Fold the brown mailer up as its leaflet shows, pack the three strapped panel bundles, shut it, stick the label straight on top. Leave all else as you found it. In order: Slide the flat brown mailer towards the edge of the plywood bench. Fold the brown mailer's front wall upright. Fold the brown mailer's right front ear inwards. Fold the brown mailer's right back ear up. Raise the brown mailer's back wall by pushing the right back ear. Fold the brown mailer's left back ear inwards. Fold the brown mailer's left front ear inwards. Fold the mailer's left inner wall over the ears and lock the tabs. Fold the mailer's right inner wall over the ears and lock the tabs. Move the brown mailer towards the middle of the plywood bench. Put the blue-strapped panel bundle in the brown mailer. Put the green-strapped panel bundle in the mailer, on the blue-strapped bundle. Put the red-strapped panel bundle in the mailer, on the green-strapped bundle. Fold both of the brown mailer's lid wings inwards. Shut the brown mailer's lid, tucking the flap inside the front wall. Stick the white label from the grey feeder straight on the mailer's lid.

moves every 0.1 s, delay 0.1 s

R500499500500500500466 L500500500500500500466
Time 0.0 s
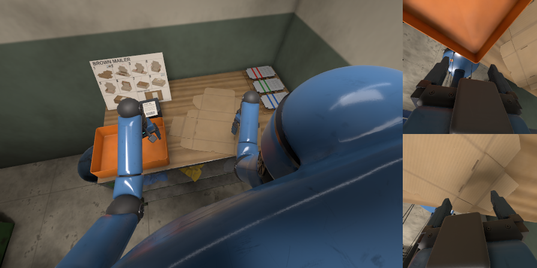C558 R553696384500600500582500557094e539645306 L438666345500600500582500557094e442632269 E465558

R493485498501501500500 L484500499502502501500
R482462495502502501500 L459500497506506503500
R472452491504503502500 L442500495509508503500
R464456489507505502500 L437501495510508504500
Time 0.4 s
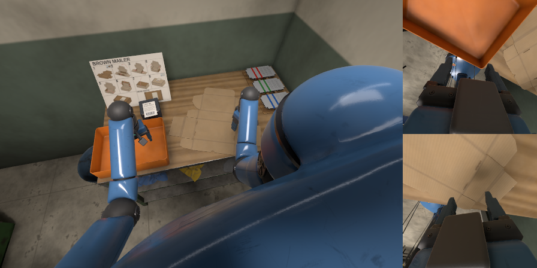C558 R545683382499600504584499555060e537646303 L423666344497600508586498550064e436634265 E465558

R456465487509507503500 L437501496509508504500
R448472486510508504500 L439501496509509504500
R441480484508508504500 L440500497510509504500
R437487483505507504500 L441500496509508505500
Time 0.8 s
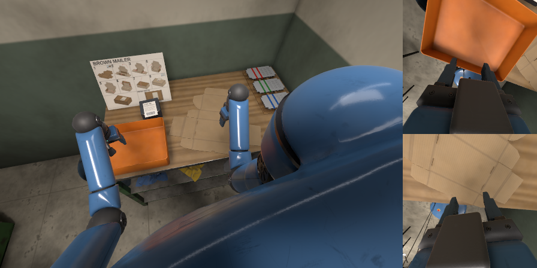C557 R524670376496598518589496545060e532648295 L396666343494597523592496538060e427636260 E465558

R435493483505507504500 L440501496509508505500
R434497483506507504500 L439501497509508504500
R433500483507507504500 L439500496509508504500
R434501483507507504500 L439500496510508504500
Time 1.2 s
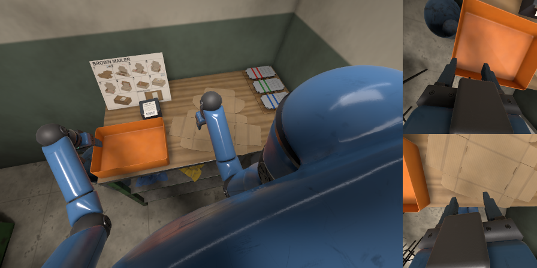C558 R495668369494596527594496534060e528649289 L369667341492593536597498526060e417635256 E465558

R434502482507506504500 L447500497509507504500
R434502482507506504500 L460500498506506503500
R434501483507507504500 L477499499504504502500
R434499483507507504500 L492499499
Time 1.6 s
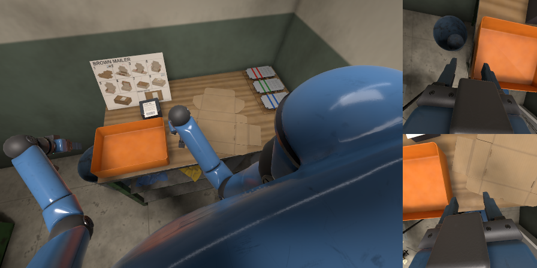C557 R467669362493592538597498524060e522649288 L351667340493588546599500517060e408631255 E465558

R442497485507506504500 L499500500
R456495488505504503500
R473496493503502502500
R489498497 L501499500
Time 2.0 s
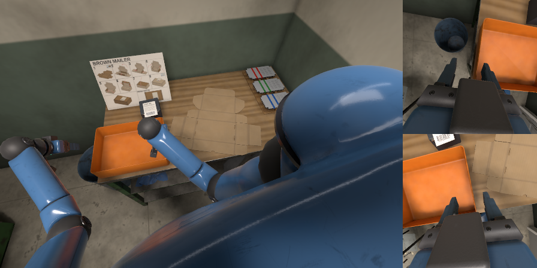C558 R447667357493588546599499517060e513647289 L351667340492588546599500517060e408632255 E465558

hold
R501500500
hold
hold
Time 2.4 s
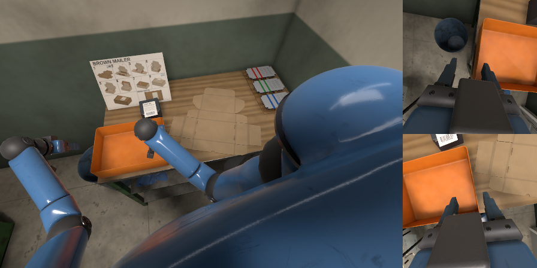C558 R447667357492588546598500517060e512647289 L350667340492588546599500517060e408632255 E465558

hold
B500495497
B499486493
B498476488
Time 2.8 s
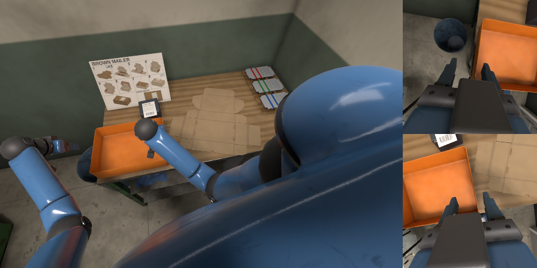C557 R448667357492588546598499517060e515647290 L351668341493588547599499517060e410632256 E465558

B498468484
B497461479
B496454476
B496448473
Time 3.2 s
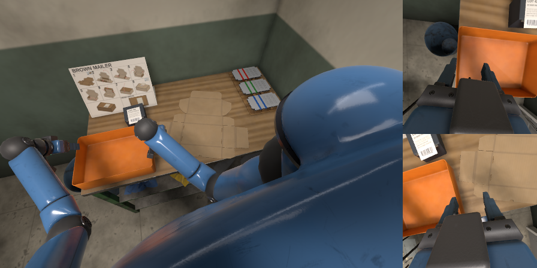C558 R447667357492588546598500517060e513647289 L351667340492588546599500517060e408632255 E465558

B496445471
B495442469
B494440469
B495440469
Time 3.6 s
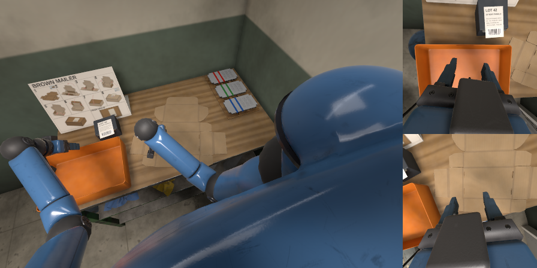C558 R447667357492588546598500517060e513647289 L351667340492588546599500517060e408632255 E465558

B495441469
B495444470
B495448473
B497454476
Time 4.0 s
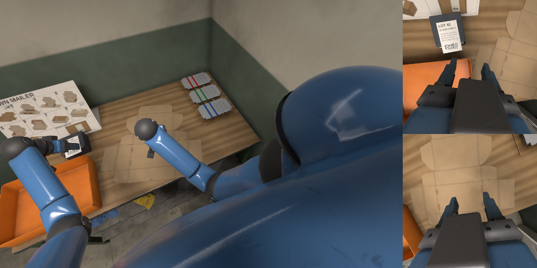C558 R446667356492588546598500517060e512647288 L350667340492588546599500517060e407631254 E465558

B497460479
B498468483
B498476487
B499486492
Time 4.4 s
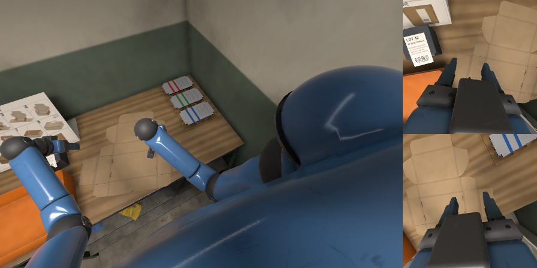C558 R446667356492588546598500517060e512647288 L350667340492588546599500517060e407632254 E465558

B500494497
hold
hold
hold
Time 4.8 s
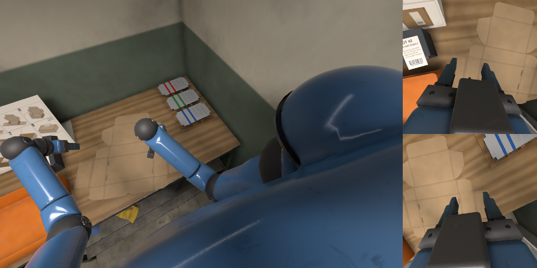C557 R447667357492588546598500517060e513647289 L351667340492588546599500517060e408632255 E465558

hold
hold
hold
hold
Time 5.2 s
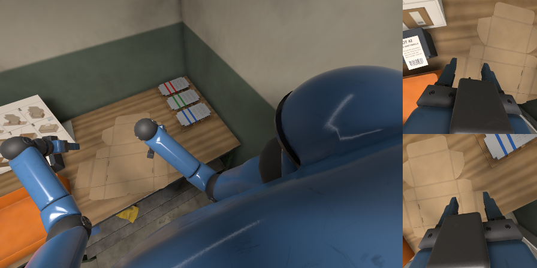C558 R446667357492588546598500517060e512647289 L350667340492588546599500517060e407632255 E465558

hold
hold
hold
R501505500e500505500 L501504500e500505500
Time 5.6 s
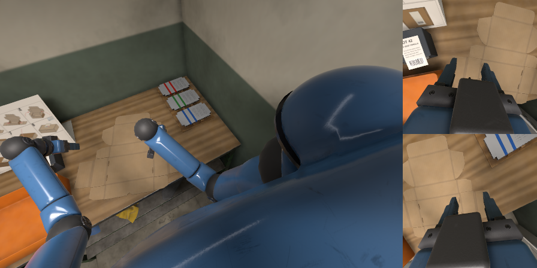C557 R447667357492588546598500517060e513647289 L351667340492588546599500517060e408632255 E465558

R501513500e500513500 L501512500e500513500
R500520500e500519500 L501520500e500519500
R499524500e501521499 L500525500e500521500
R500524500e501521499 L499525500e500521500
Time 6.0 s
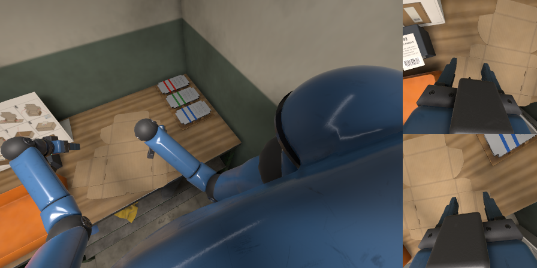C558 R446668357492588546598500517060e513647289 L351668340492588546599500517060e408632255 E465558

R500521500e501521500 L500521500e500521500
R500519500e500521500 L500519500e500521500
R501516500e499520501 L501516500e500520501
R501508500e498514501 L500508500e499514501
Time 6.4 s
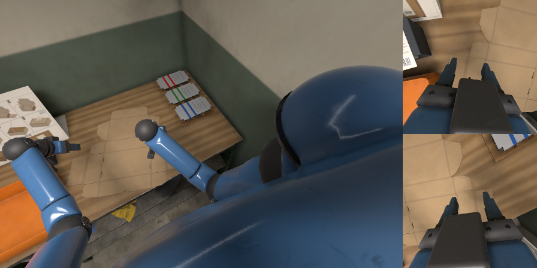C558 R447668357492588546598500517060e513647289 L351668340492588546599500517060e408632255 E465558

L500501500
hold
R500500499
hold
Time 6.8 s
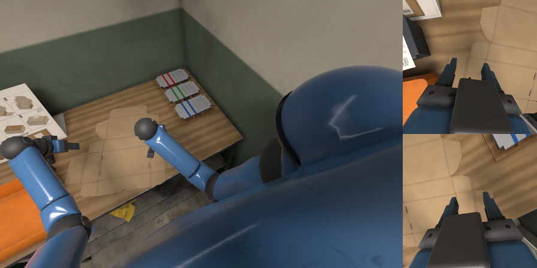C558 R447667357492588546598500517060e513647289 L351667340492588546599500517060e408632255 E465558

hold
E512499
E539498
E572496
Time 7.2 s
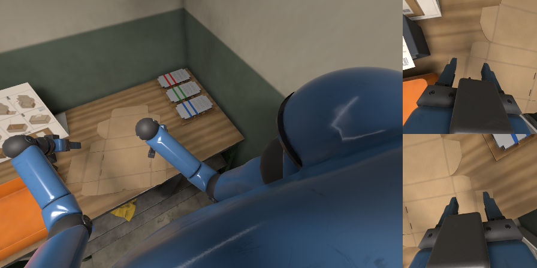C557 R453667359494588546599500512060e515647288 L356667348495588547599500512060e409632259 E468558

E596494
E602494
E587495
E556497
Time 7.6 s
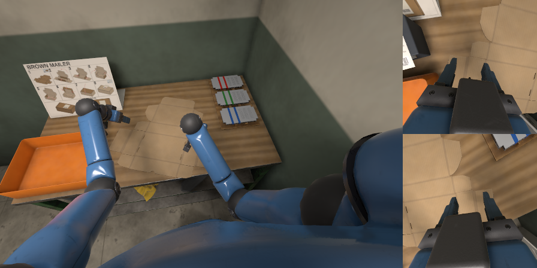C556 R507667366513588545596500472060e536647276 L413668394514588545596500471060e427632292 E491556

hold
hold
hold
hold
